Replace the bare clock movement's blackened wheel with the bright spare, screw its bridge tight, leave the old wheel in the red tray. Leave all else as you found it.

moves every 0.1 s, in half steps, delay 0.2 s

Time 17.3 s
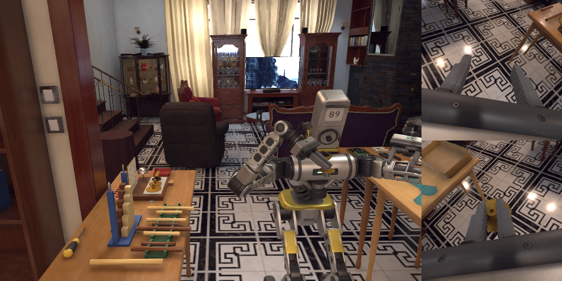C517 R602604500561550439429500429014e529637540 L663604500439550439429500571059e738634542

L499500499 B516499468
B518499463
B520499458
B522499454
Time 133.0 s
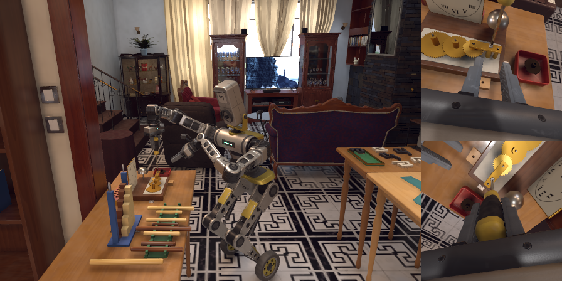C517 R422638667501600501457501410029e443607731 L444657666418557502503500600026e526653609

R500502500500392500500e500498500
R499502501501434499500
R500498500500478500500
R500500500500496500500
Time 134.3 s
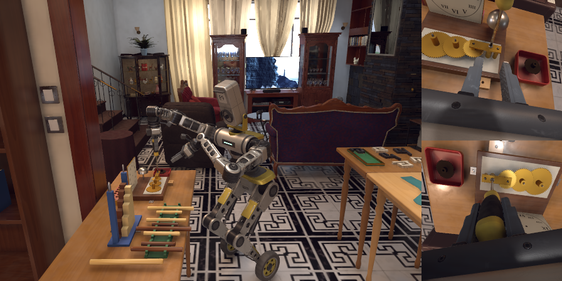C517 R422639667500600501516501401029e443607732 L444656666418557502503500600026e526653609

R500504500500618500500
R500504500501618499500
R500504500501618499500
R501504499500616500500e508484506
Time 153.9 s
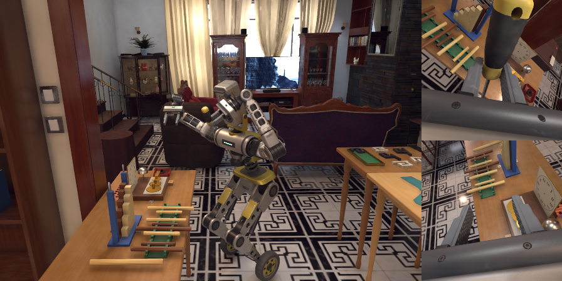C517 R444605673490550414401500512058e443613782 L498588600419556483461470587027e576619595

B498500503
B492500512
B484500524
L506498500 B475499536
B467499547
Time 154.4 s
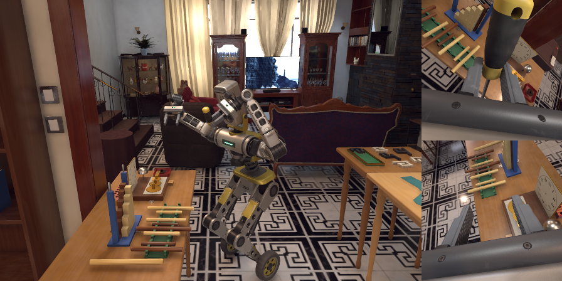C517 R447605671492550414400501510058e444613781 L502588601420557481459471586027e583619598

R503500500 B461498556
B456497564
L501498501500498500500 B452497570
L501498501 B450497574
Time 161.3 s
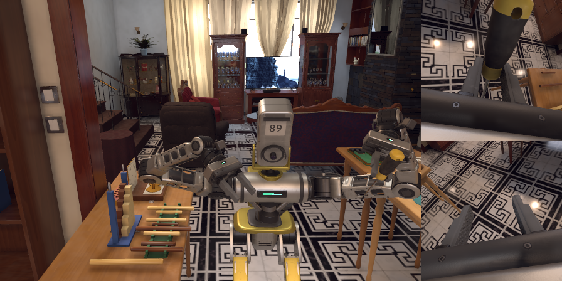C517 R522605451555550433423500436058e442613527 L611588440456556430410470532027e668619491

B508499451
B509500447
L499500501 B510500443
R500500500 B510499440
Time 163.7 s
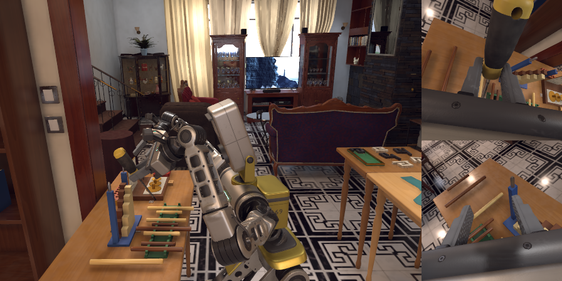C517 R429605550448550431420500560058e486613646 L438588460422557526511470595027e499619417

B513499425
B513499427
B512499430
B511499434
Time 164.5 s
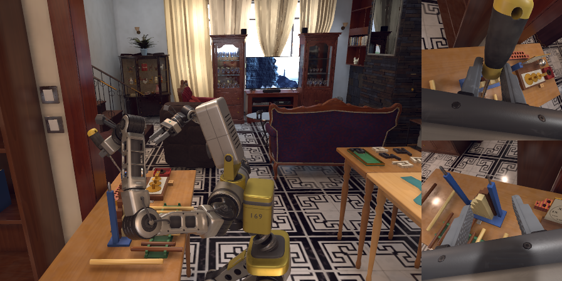C517 R435605597424550460454500589058e527613660 L406588512440557557550471581027e443619447

B508499453
B507500457
R499500499 B507500461
L500500497 B506500465
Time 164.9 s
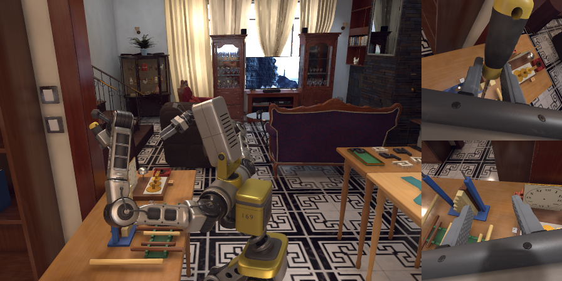C517 R442605613418550472468501595058e542613661 L400588534450557566562471573027e427619462

B505500470
B504500476
B503500481
B503500485
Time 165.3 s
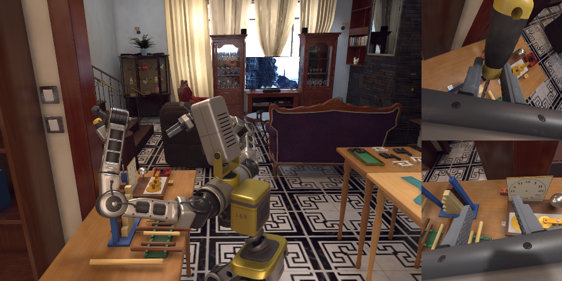C517 R448605622416550481478500598058e552613660 L398588547457556570569471566027e419619473

R499500499 L500498497 B502500490
R499500499
hold
hold
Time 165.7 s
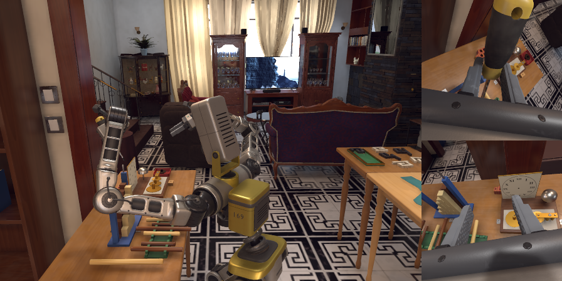C517 R450605626415550484482500598058e555613659 L398588553460557572572471563027e416619477

hold
L482508495504488493500
L458518491509474486500
L427530484516458476500
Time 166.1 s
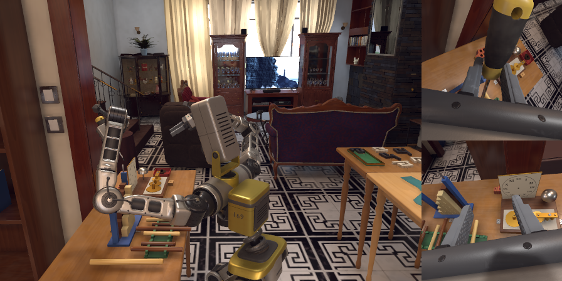C517 R450605625415550484482500598058e555613659 L397588552459556572571470564027e416619476

L403542477522444468500
L399554467523438464500
L406562457521438461500
L421572443518440461500
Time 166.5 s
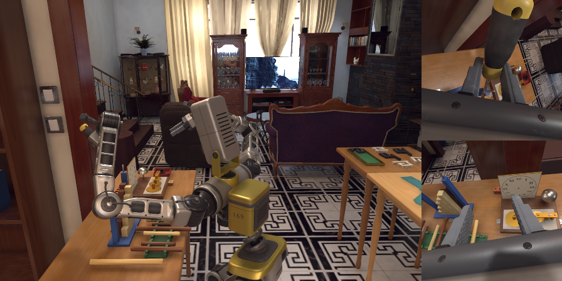C517 R450605625415550484482500598058e555613659 L380596548447557563537449578027e416624473

L432584432515444461500
L443592429511446459500
L455600433511448456500
L470606448509448455500
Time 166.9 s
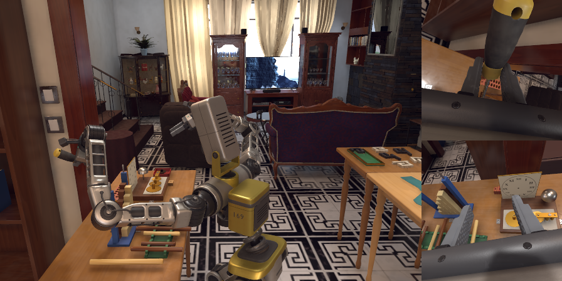C517 R450605625415550484482500598058e555613659 L363613535441567545484435575027e417631467

L482610464507448452500
L493614484505448451500
L503618497504448449500
L507618504504448449500e490520518
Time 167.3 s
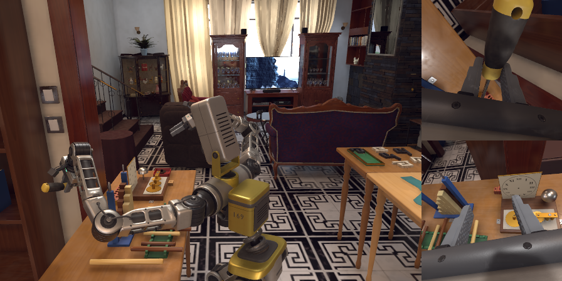C517 R450605625415550484482500598058e555613659 L357637525454584529436446554027e417637465

L507618504504448449500e490520518
L508616506504448449500
L510614507504452452500
L506606506504464466500
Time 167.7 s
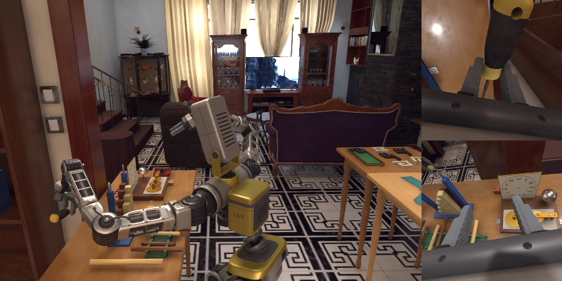C517 R450604625415550484482500598058e555612659 L358663525480596518405477520027e414642470

L503596503502478479500
L503576500502490490500
L501556501
L500536500
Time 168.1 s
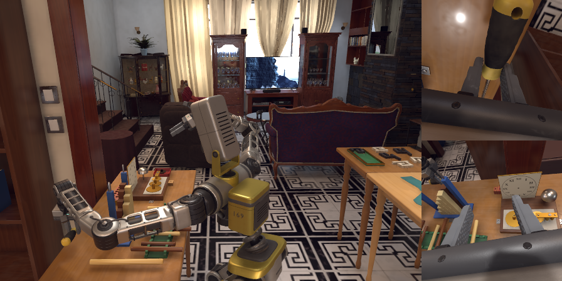C517 R450605625415550484482500598058e555612659 L359686527500598517400500496027e414649472

L500520500
L500508500
hold
hold
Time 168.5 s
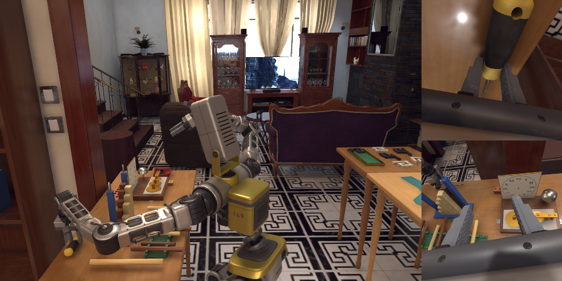C517 R450605625415550484482500598058e555612659 L360693527499598518400500496027e414651471

L500500500500500500532
hold
hold
hold
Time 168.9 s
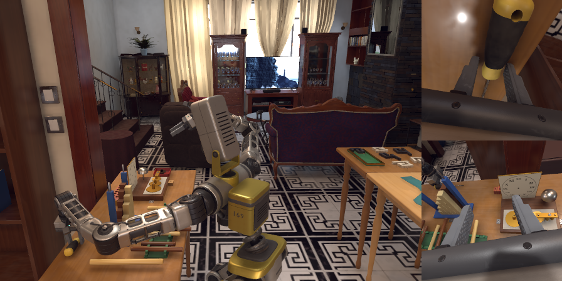C517 R450605625415550484482500598058e555612659 L359693527499598518400500496059e414651471

L500498500
L500488500
L500472500
L499450499500502503500
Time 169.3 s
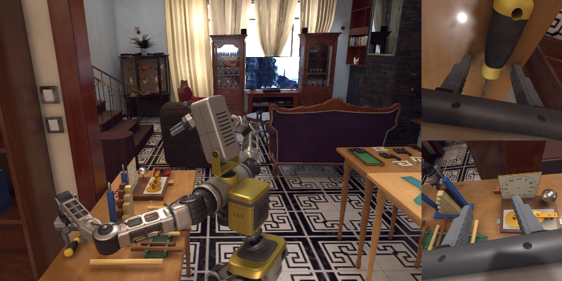C517 R450605625415550484482500598058e555612659 L359692527499598518400500496059e414650471

L499432499498506507500
L497412497498518518500
L496398496498532530500
L493390493496542540500
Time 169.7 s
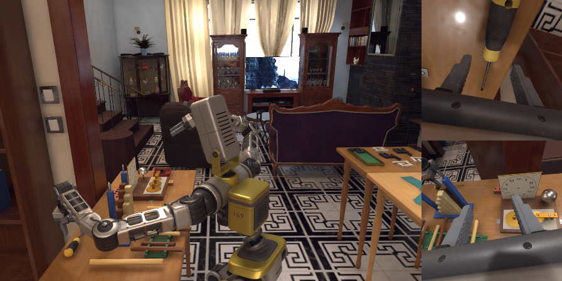C517 R450605625415550484482500598058e555612659 L359678526493598517400493502059e414646471

L492386494496546545500
L493388496496546545500
L494396497496544542500
L496424498497532531500
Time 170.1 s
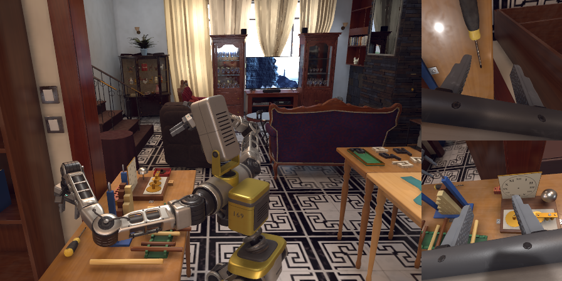C517 R450605625415550484482500598058e555612659 L358653525468592521414463535059e416639467

L496452498498518518500
L497478500500510508500
hold
hold
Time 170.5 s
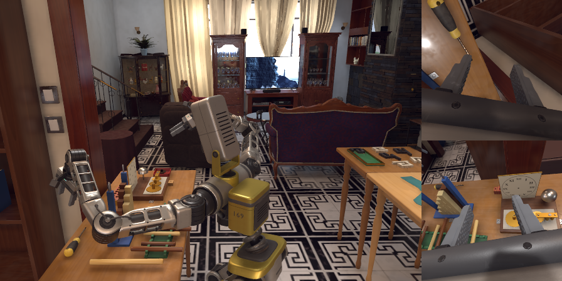C517 R450605625415550484482500598058e555612659 L357641525458587526429450549059e416637466

hold
hold
hold
hold
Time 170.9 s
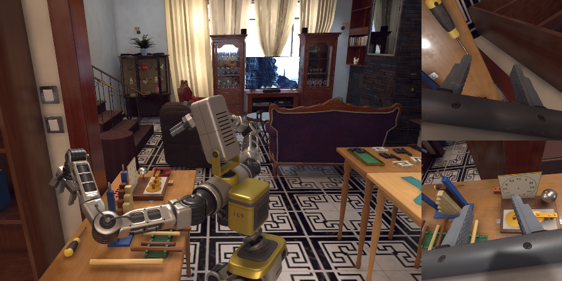C517 R450605625415550484482500598058e555612659 L357641525458587526429450550059e416637465

hold
hold
hold
hold
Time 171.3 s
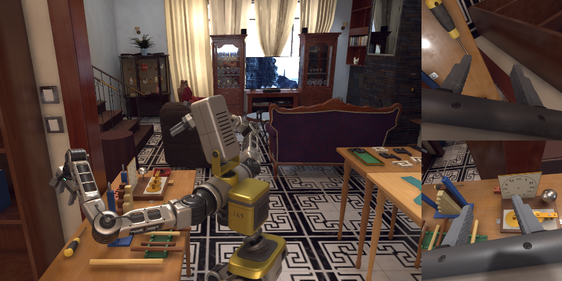C517 R450605625415550484482500598058e555612659 L357641525458587526429450550059e416637465

done
